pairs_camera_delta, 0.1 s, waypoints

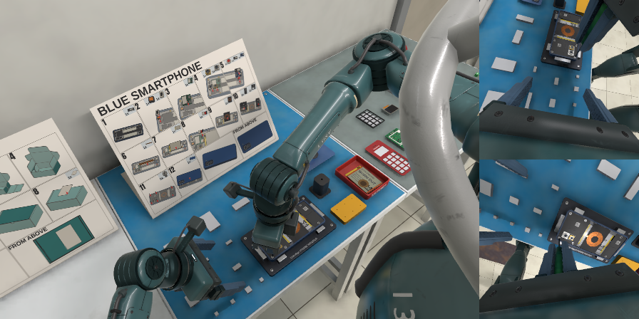R 66 172 700, 6 66 75, 30 -73 62, 12. L -34 214 694, 57 20 79, 58 58 -57, 100. Base. Camera 1525, -7 -66 -75

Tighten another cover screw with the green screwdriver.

R: position x=+0 y=+0 z=+0 rotation rx=+1.6 ry=+20.5 rz=+22.6 grip=-12 | L: position x=+0 y=+0 z=+0 rotation rx=-0.1 ry=+0.0 rz=+0.0 | base forward=-1 left=+0 turn_left=+0.0
